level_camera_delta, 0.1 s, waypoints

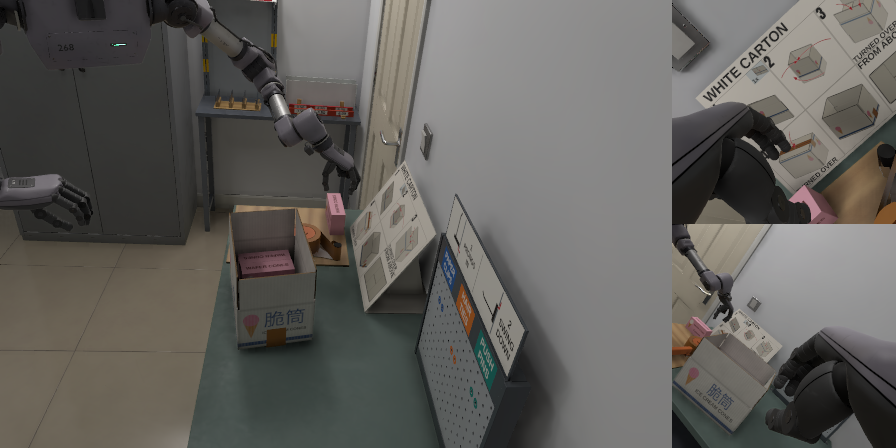R -454 571 853, 45 87 21, 79 -50 36, 22, tips 15 28 125, 22 65 125, 5 66 125, -12 66 122, -32 67 109. L 74 770 1420, 1 100 0, -100 1 7, 59, tips 15 -10 124, 24 -83 125, 5 -84 126, -11 -40 66, -27 -38 59. Base. Camera 1803, 4 53 84, 100 -8 0

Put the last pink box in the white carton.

R500499500500500501501t500501500i500500500m500500500r500500500l500500500 L500500499500501501501t500500500i500501500m500501500r500500499l500500500 B509484543
